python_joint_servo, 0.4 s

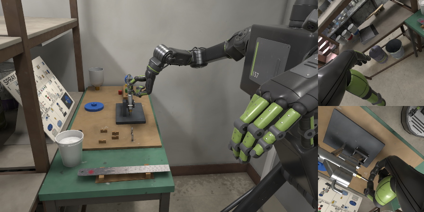R joints 35 61 -36 119 -132 83 47, 505 -338 173, 92 -9 -39, -39 2 -92, 0, tips 19 38 107, 20 52 108, 6 45 62, -10 42 56, -22 41 51. L joints 53 111 -31 130 98 -67 30, 334 386 351, 0 0 -100, -100 0 0, 96, tips 15 12 123, 21 -106 124, 4 -106 125, -13 -107 122, -28 -104 102. Torso joints 453. Base. Camera 559 648 534, -17 -90 -40, -98 17 4
right.servo_j([0.606, 1.073, -0.630, 2.073, -2.312, 1.441, 0.822])
right.gripper.move(0.000)
right.move_thumb(0.019, 0.038, 0.107)
right.move_index(0.020, 0.052, 0.108)
right.move_middle(0.006, 0.045, 0.062)
right.move_ring(-0.010, 0.042, 0.056)
right.move_little(-0.022, 0.041, 0.051)
left.servo_j([0.931, 1.939, -0.533, 2.269, 1.711, -1.175, 0.521])
left.gripper.move(0.096)
left.move_thumb(0.015, 0.012, 0.123)
left.move_index(0.021, -0.106, 0.124)
left.move_middle(0.004, -0.106, 0.125)
left.move_ring(-0.013, -0.107, 0.122)
left.move_little(-0.028, -0.104, 0.102)
torso.move(0.453)
base.move(0.000, 0.000, 0.000)

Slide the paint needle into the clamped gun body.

right.servo_j([0.602, 1.083, -0.624, 2.069, -2.305, 1.433, 0.815])
right.move_thumb(0.021, 0.046, 0.103)
right.move_index(0.021, 0.044, 0.103)
right.move_middle(0.006, 0.044, 0.063)
right.move_ring(-0.011, 0.043, 0.056)
right.move_little(-0.021, 0.042, 0.052)
